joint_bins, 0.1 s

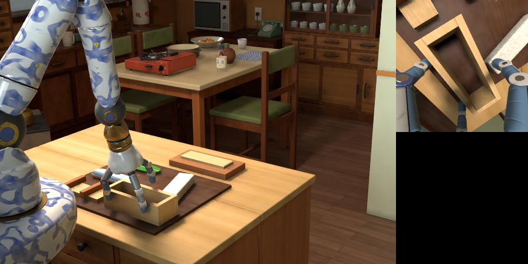R joints 18 30 10 140 42 -5 12, 412 -48 65, 25 -1 -97, 42 -90 12, 124, tips 0 -70 147, 61 35 147, -61 35 147. Torso joints 549. Base. Camera -630 -933 696, 79 52 -33, 54 -84 -3

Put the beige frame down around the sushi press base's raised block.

131 132 132 128 126 124 129 223 128 128 128 128 128 128 128 128 128 128 128 128 128
